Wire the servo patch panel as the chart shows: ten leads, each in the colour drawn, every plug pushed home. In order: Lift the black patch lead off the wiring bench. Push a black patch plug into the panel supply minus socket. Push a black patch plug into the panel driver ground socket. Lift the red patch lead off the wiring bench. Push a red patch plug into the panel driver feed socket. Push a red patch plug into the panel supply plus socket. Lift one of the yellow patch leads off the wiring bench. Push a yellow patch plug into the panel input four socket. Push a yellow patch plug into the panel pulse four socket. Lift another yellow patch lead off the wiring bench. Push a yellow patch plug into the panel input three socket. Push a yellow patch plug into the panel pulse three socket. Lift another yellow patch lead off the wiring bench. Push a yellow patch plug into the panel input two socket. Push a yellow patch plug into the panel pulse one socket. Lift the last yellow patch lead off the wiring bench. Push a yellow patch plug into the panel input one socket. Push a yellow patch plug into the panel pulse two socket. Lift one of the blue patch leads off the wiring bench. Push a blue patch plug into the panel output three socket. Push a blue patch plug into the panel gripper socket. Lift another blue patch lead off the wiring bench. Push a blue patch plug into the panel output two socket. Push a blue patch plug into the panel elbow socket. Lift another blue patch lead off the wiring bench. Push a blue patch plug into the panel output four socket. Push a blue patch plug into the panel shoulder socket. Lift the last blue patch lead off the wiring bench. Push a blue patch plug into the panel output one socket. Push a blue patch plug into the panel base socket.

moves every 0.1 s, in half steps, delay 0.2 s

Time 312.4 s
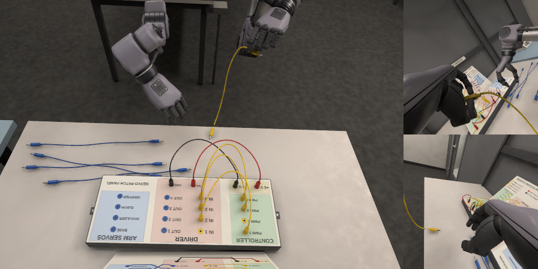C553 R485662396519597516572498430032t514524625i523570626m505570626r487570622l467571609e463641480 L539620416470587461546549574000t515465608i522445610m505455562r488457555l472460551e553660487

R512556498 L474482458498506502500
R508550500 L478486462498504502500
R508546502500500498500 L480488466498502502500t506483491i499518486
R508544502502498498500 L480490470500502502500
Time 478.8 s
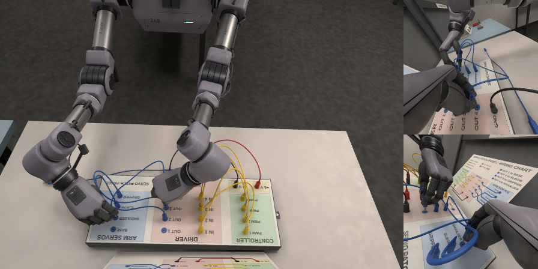C553 R442687325534594502562479424002t514539624i522559626m505553625r489549622l471551610e420654420 L479687342490597520594503533004t513462624i521443625m505443625r488457555l472460551e513646417

R500508500 L500510500
R500508500 L500508500500500500500
R500506500 L500506500
R500508500 L502508500
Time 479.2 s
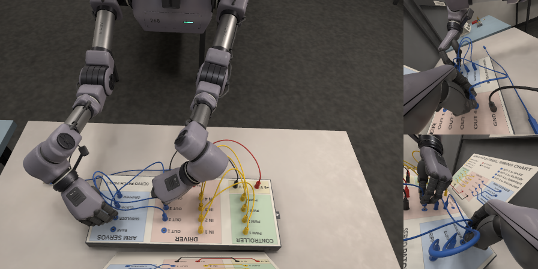C553 R441689325534594501562478425002t514539624i522559626m505553625r489549622l471551610e420655420 L479689342492598519594501533004t513462624i521443625m505443625r488457555l472460551e512647418

R500508500 L502508500
R500506502 L502508500
R500504502
L502504502
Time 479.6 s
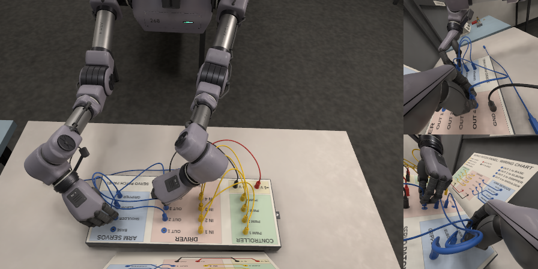C553 R441690325534594501562478425002t514539624i522559626m505553625r489549622l471551610e420655421 L479690342492598519594501533004t513462624i521443625m505443625r488457555l472460551e513648418

hold
hold
hold
R500504502t504527487i499483493m500492496 L502506502498500498500t505472488i499516494m500514493
R500506502t505530486i498482493m500491496 L502508502494500496500t506470486i499517493m500515492
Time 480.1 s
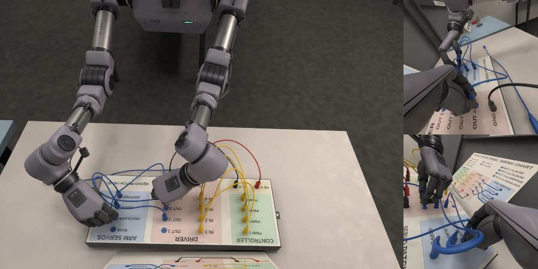C553 R441690325534594501562478425002t514539624i522559626m505553625r489549622l471551610e420655421 L479690342492598519594502533004t513462624i521443625m505443625r488457555l472460551e513648418

R498508502t505530485 L504508502492500496500t506469486
R498508504i498481492 L504510502490498496500t506469485i499518492m500516491
R500510504t505530485m500490495 L504512502
R500512504 L504512504496500498500
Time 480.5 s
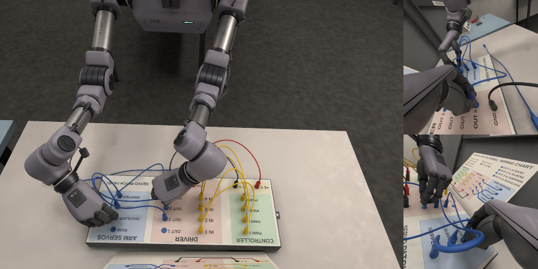C553 R441691325534594501562478425001t513540623i522560626m505553626r489549622l471551610e420655421 L479690342493599515594501533003t513461624i521443626m505443626r488457555l472460551e512651419

R500516506 L506516504
R500516508 L506520506
R500518510 L506518508
R500522510 L506520510
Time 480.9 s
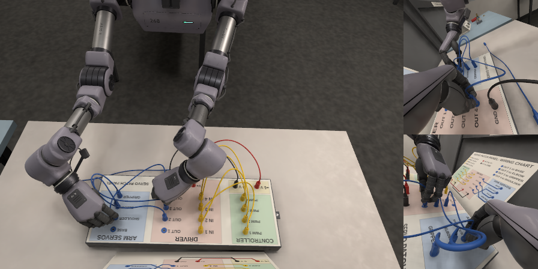C553 R441692325535594500562478425001t512541623i522560626m505554626r489549622l471551610e419656421 L479692342494599510594502533003t511461624i521444625m505443626r488457555l472460551e511654421

R500524512 L506524510
R500526512 L506528510
R500528512 L506528510
R500528512 L506528512
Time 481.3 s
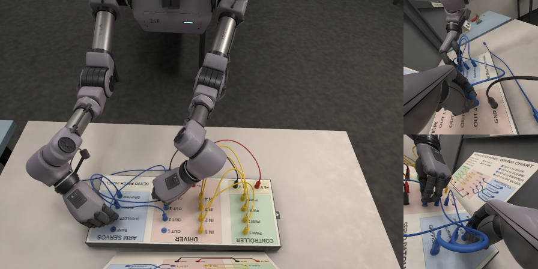C553 R441693325535594500562477425001t512542623i522561626m505555626r489549622l471551610e419657422 L479692342494599509594503533002t511461623i521444625m505442626r488457555l472460551e511655422

hold
hold
hold
R502520510 L504522512
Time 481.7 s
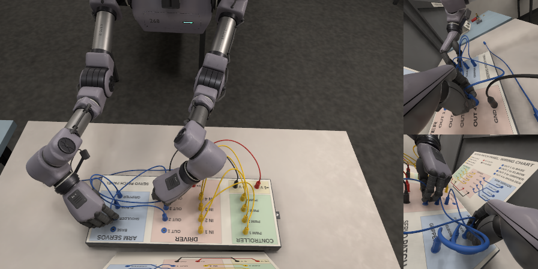C553 R440694325535594500562477425000t512545622i522563626m505552625r489549622l471551610e419658422 L479693341494599509594503533002t511461623i521444625m505442626r488457555l472460551e511656422

R502518510 L502518514
R502522512 L504522516
R502526514 L504526516
R502528514 L504528516
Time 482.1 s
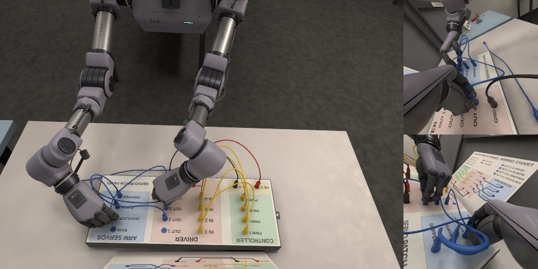C553 R440694325535594500562477425000t512545622i522563626m505552625r489549622l471551610e419658422 L479693342494599509594503533002t511461623i521444625m505442626r488457555l472460551e511656422

R502530516
R502524514 L504528516
hold
hold
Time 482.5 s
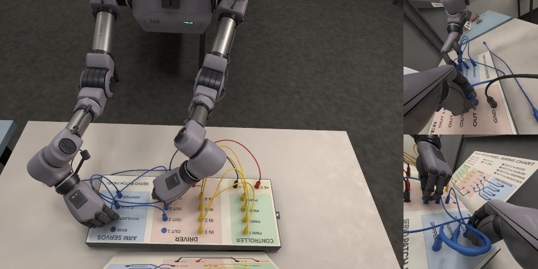C553 R440695326535594499562477425000t513545622i522563626m505552625r489549622l471551610e419659423 L479693342494599508594503533002t510460623i521444625m505442626r488457555l472460551e511657423

hold
L504524516
L502522516
L502524518
L502528520
L504530520
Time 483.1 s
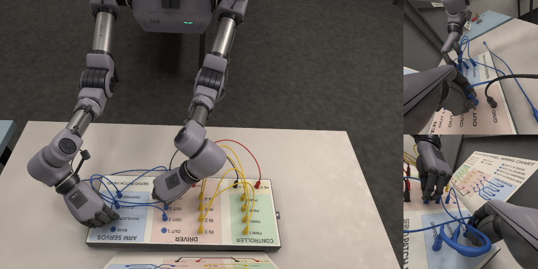C553 R440695326535594499562477425000t513545622i522563626m505552625r489549622l471551610e419659423 L479693342494599509594503533002t510460623i521444625m505442626r488457555l472460551e511657423

L504532520
hold
hold
L500518512
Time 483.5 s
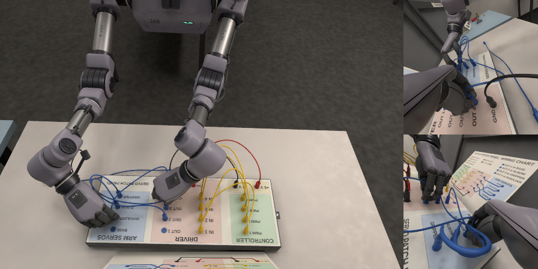C553 R440695326535594499562477425000t513545622i522563626m505552625r489549622l471551610e419659423 L479693342494599508594503533002t510460623i521445625m505442626r488457555l472460551e511658423

L500506508t509471486i499516493
L500506506t508480492i499510496m500512494r500501503l500501502
Rt506524487i498476491m500491495 L500506508t506497498i500499499m500502497r500501505l501502505
Lt504509501i501492500m500495499r500503507l500501506
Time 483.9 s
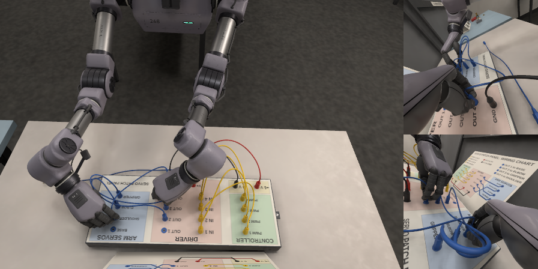C553 R440695326535594499562476425000t513546622i522564626m505552625r489549622l471551610e419659423 L479693342495599509594502533002t510460623i521445625m505442626r488457555l472460551e511656422

Lt504510501i501491500m500493500r500502509l500500506
Lt503511502i501491501m500494501r500501507l500501504
Lt501505501i500496501r500500506l500501503
L500506506t500501500i500500501m500499500
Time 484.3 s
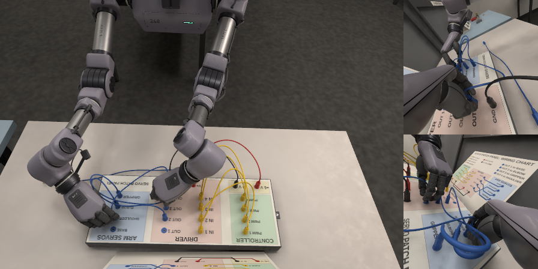C553 R440695326535594499562476425000t513546621i522564627m505552625r489549622l471551610e419659423 L479693342495599510594502533017t514469624i522437625m505436625r489460565l473461558e511656422

Li500501500m500501500
L500502504
L500498502
L500490500r500499499
